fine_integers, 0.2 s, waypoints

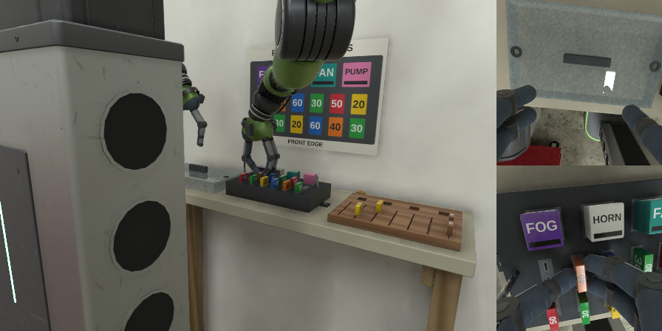R 450 85 911, 0 -14 -99, -2 -99 14, 6, tips 0 -10 143, 12 13 146, -12 13 146. L 405 312 986, 4 1 -100, -1 -100 -1, 80, tips 0 49 145, 12 -48 147, -12 -48 147. Base. Camera -296 -344 1118, 83 52 -22, 54 -84 1
44983,8526,91129,29987,-328,-51,591,0,-1029,14257,1152,1264,14605,-1152,1280,14608,40488,31237,98596,-31295,210,-622,8026,0,4950,14548,1151,-4786,14685,-1152,-4786,14685,0,0,0

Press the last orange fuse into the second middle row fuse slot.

44967,8304,92161,30004,-329,-63,638,0,-962,14238,1151,1280,14577,-1151,1299,14580,40494,31241,98585,-31260,296,-737,7997,0,4917,14614,1151,-4825,14701,-1151,-4826,14701,-27,-33,-1
